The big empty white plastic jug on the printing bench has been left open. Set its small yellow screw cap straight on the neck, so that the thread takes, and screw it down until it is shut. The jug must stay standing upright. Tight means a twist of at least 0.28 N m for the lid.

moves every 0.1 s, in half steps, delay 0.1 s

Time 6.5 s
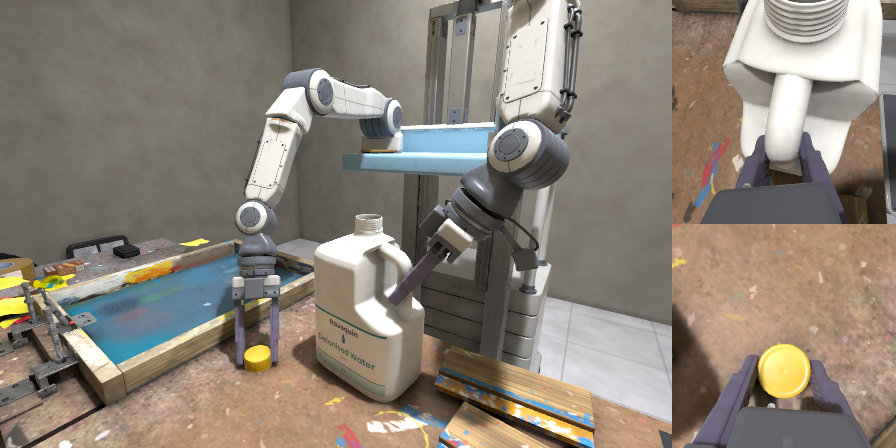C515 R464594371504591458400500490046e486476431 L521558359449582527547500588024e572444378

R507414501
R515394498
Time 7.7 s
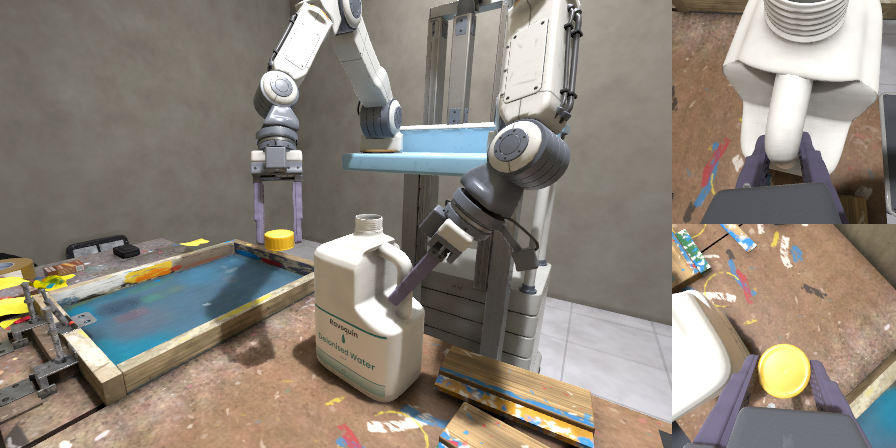C515 R478537370504591458401499488046e501432443 L521558359449582527547500588024e572444378

R586406497502496499500
R602426498
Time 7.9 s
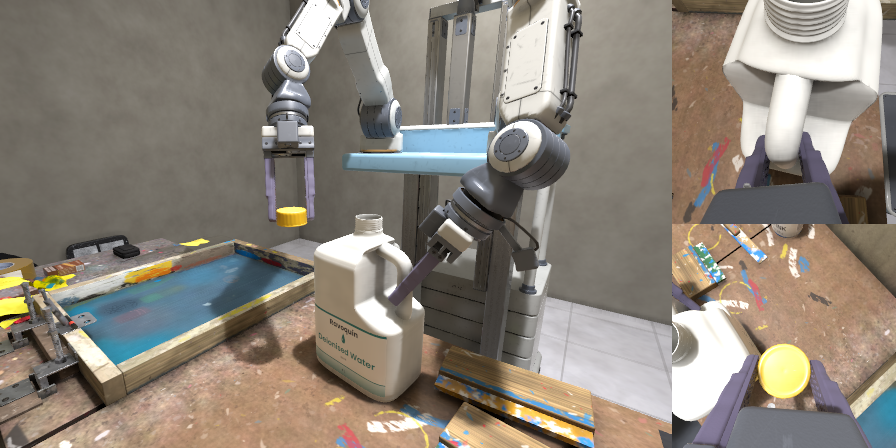C515 R484528370505591458401500488046e506426447 L521558359449582527547500588024e572444378

R613446496500498500500
R613470496
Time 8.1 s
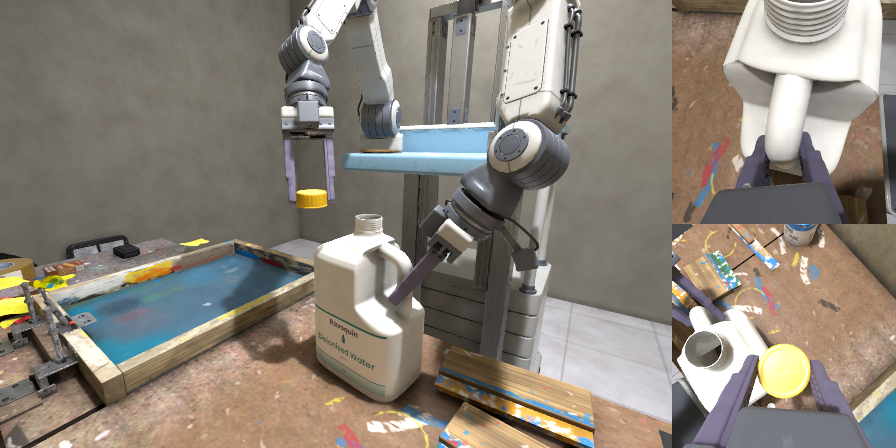C515 R492522370505591459401500487046e511422450 L521558359449582527547500588024e572444378

R604488497
R584500498
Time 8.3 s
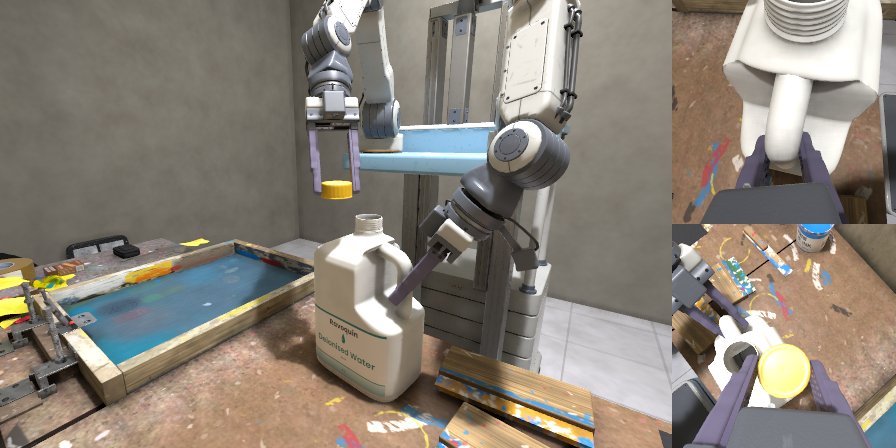C515 R502520369505591458401500487046e516419452 L521558359449582527547500588024e572444378

R564504499
R538504499
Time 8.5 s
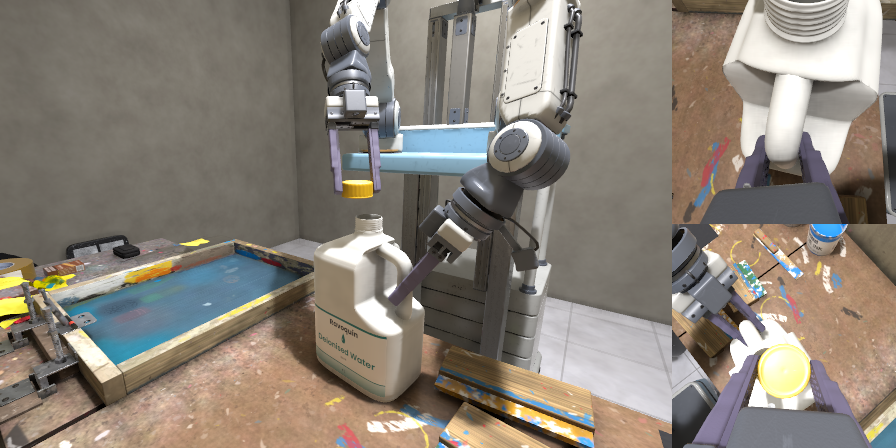C515 R509520369505591458401500487046e520418452 L521558359449582527547500588024e572444378

hold
hold
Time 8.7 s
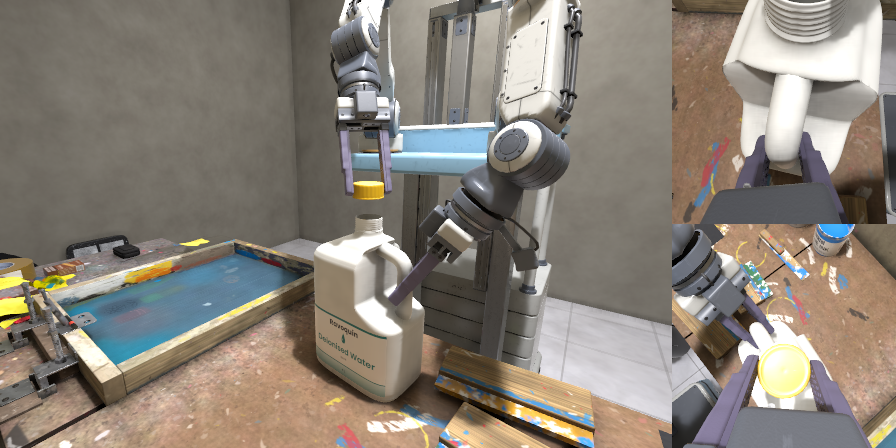C515 R512520369506591458401500487046e522417452 L521558359449582527547500588024e572444378

hold
hold
R500512500
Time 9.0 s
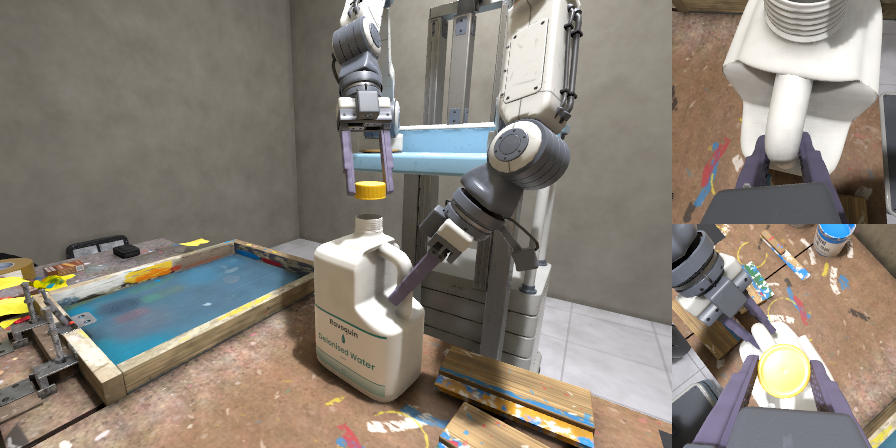C515 R512520369506591458401500487046e522417452 L521558359449582527547500588024e572444378

R498522501
R498532501
